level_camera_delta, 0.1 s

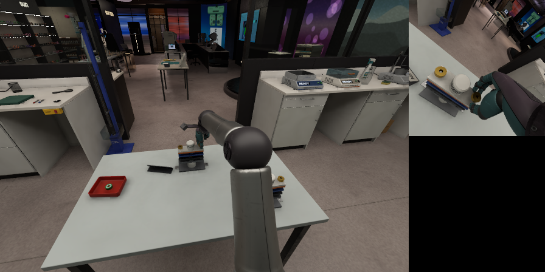R -20 520 715, 1 100 -1, -21 1 98, 27, tips 14 27 124, 23 69 125, 5 69 125, -10 40 61, -21 40 55. Base. Camera 672, 0 54 84, 100 0 0

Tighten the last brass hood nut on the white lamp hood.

R501498501501439502496t501504500i500496500m501495500r500500505l500499505 B500500500
